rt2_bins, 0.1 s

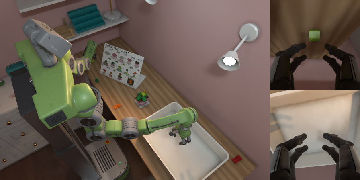R 481 -429 197, 0 0 -100, 14 99 0, 41, tips 18 -28 147, 18 29 147, -18 28 146, -18 -28 146. L 389 784 65, -5 53 -85, -100 -8 0, 47, tips 18 32 147, 18 -32 147, -18 -32 147, -18 32 147. Base. Camera 45 -675 1195, 32 55 -77, 84 -55 -4

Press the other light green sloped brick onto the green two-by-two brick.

0 128 128 128 128 128 128 172 128 128 128 128 128 128 128 128 128 128 128 128 128 128 128 128 128 128 160 128 128 128 128 128 128 128 128 128 128 128 128 128 128 128
